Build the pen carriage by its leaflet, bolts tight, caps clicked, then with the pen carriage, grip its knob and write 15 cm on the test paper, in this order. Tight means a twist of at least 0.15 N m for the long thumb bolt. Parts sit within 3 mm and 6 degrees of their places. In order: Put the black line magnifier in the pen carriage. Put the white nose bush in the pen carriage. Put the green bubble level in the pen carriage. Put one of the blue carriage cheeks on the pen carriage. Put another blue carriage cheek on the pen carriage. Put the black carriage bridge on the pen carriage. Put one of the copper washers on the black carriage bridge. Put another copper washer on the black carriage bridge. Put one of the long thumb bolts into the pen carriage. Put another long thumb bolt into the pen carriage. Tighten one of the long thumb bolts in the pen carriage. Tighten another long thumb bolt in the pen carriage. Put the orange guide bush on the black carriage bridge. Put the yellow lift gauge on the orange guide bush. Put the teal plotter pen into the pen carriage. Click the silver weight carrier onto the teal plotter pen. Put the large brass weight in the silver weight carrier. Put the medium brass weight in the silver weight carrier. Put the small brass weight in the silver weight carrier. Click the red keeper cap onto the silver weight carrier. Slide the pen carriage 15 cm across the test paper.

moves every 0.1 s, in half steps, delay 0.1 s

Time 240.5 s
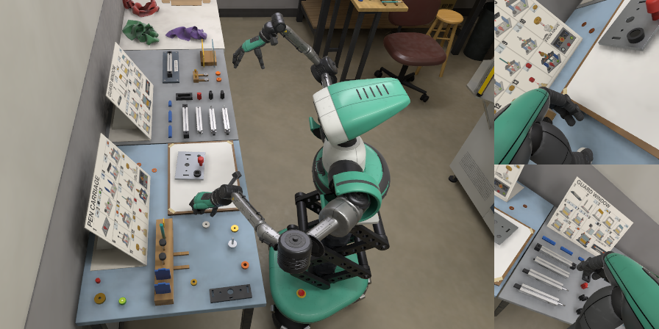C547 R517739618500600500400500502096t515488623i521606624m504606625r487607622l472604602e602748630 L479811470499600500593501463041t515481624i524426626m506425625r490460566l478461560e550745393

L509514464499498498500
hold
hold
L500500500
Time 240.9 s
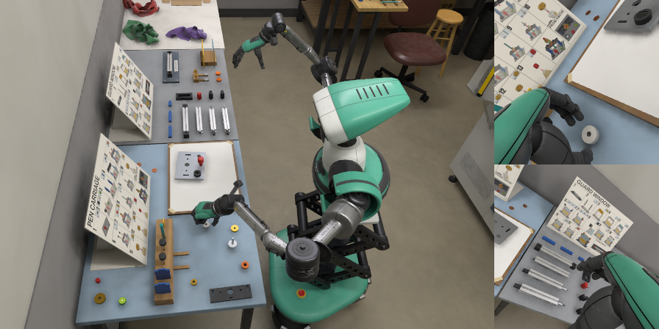C547 R517739618500600500400500502096t515488623i521606624m504606625r487607622l472604602e602748630 L480813466500600500593500464041t515481624i524426626m506425625r490460566l478461560e553746390

hold
hold
L498508501
L498516504
L498524504
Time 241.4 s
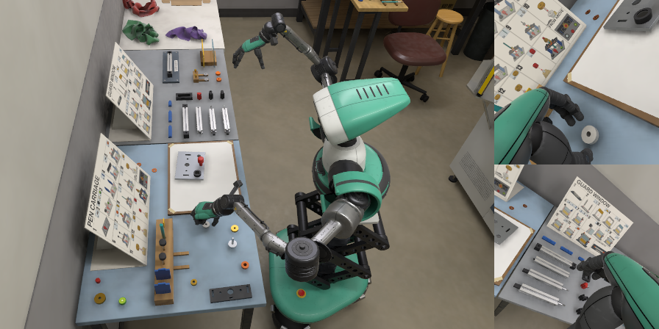C547 R517739618500600500400500502096t515488623i521606624m504606625r487607622l472604602e602748630 L480815466500600500593500464041t515481624i524426626m506425625r490460566l478461560e552747390

L497526503
L498524501
L498518501
L500510500
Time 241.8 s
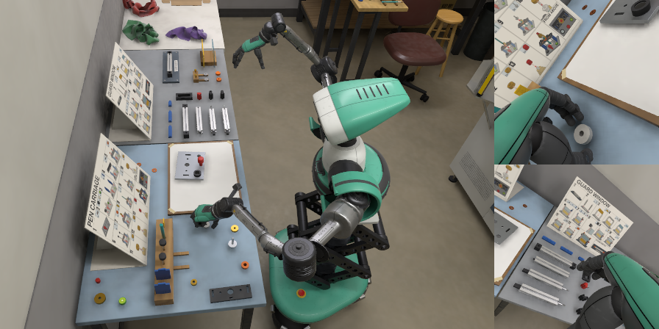C547 R517739618500600500400500502096t515488623i521606624m504606625r487607622l472604602e602748630 L480819466500600500593500464041t515481624i524426626m506425625r490460566l478461560e551748391

hold
hold
L500498500t500498500i500504499m500502500
Lt500492500i500509499m500508500
Lt500489500i500512500m500511500
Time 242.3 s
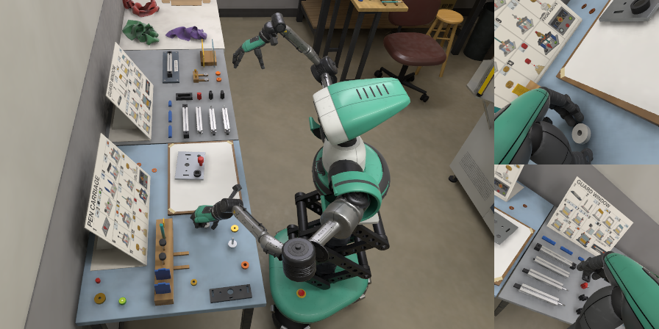C547 R517739618500600500400500502096t515488623i521606624m504606625r487607622l472604602e602748630 L480820466500600500593500464038t515480624i524428625m506427625r490460566l478461560e551749391

Lt500489500i500510500m500512500
Lt500495500i500504500m500505500
Lt500498499m500500499
Lt501491497i499503499m500502498r500500498l500500498
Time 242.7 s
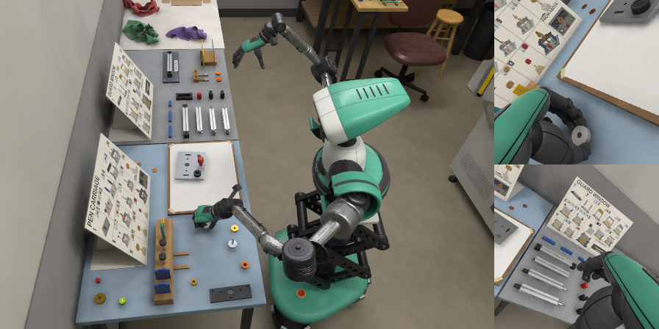C547 R517739618500600500400500502096t515488623i521606624m504606625r487607622l472604602e602748630 L480820466500600500593500464022t515473625i524437626m506436626r490460566l478461560e551749391

Lt502485496i499507498m500506497r500500497l501500497
Lt502484495i499508497m500508497r500500497
Lt501484496i498509497m500509497r500500497l501499497
Li498509497r500500497
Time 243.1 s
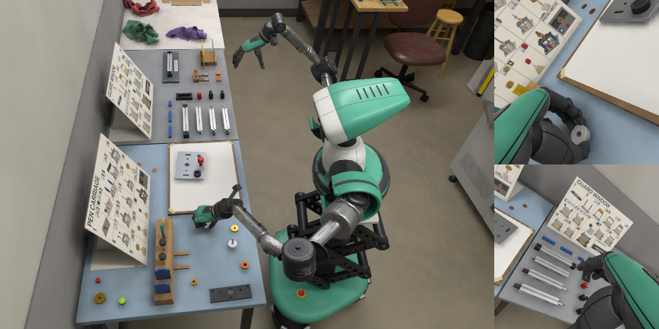C547 R517739618500600500400500502096t515488623i521606624m504606625r487607622l472604602e602748630 L480820466500600500593500464020t515471624i524437625m506436625r490460563l479461557e551749391

Lr500500497l500500498
Lr500500497l500500498
hold
L500490500t502484495r500499497l500499498
L500474500
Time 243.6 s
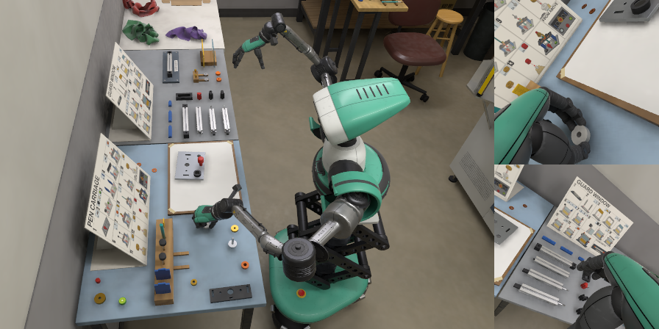C547 R517739618500600500400500502096t515488623i521606624m504606625r487607622l472604602e602748630 L480820466500600500593500464020t515472624i524437625m507436625r490460559l479460554e551749391

L496460514500502500500
L487454540500504500500r499499499l500499498e477474525
L476456570500504500500
L468466595501506502500
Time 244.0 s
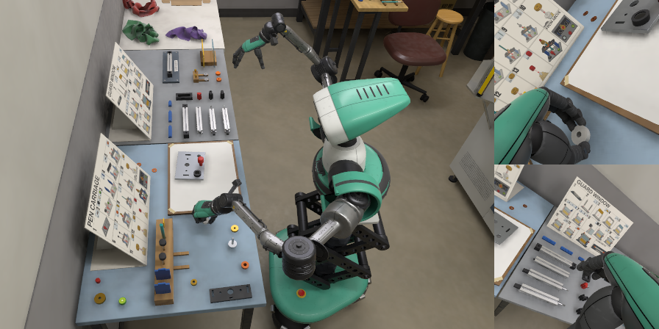C547 R517739618500600500400500502096t515488623i521606624m504606625r487607622l472604602e602748630 L478812471500600500593500463020t515471624i524437625m507436625r490459557l478459552e547745395

L466478608501506502500r500499499
L464486612501506502500e440492590
L464488612500504503500
L465490613500504503500
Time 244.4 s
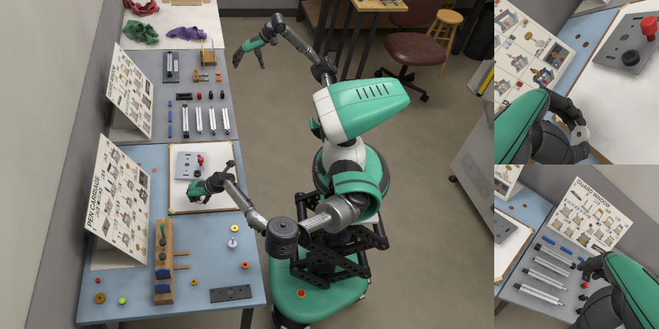C547 R517739618500600500400500502096t515488623i521606624m504606625r487607622l472604602e602748630 L472808490500600500591500460020t515471624i524437625m507436625r490458556l478458551e538744408

L465494613501506502500
L462498613501506502500e467510607
L461502612501506504500e474510614
L462508613501504504500
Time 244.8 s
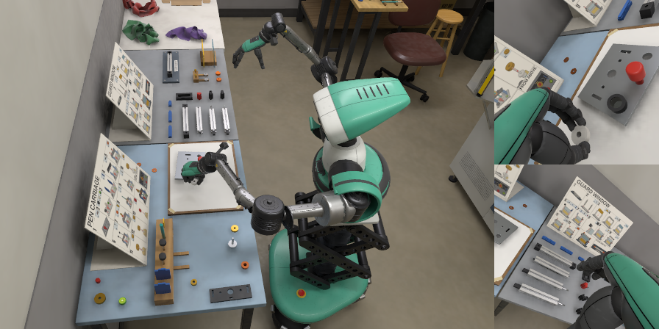C547 R517739618500600500400500502096t515488623i521606624m504606625r487607622l472604602e602748630 L463807515500600500590501456020t515471624i524437625m507436625r490458556l478458551e528745435

L466510608503504503500
L468510598501504504500
L472510576501504504500
L481512552e509538566
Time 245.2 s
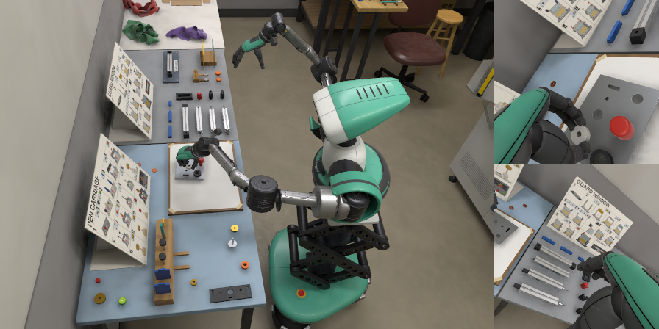C547 R517739618500600500400500502096t515488623i521606624m504606625r487607622l472604602e602748630 L456809536499600501588502453020t515471624i524437625m507436625r490458556l478458551e527751457

L488510526e507532536
L495506510
hold
hold
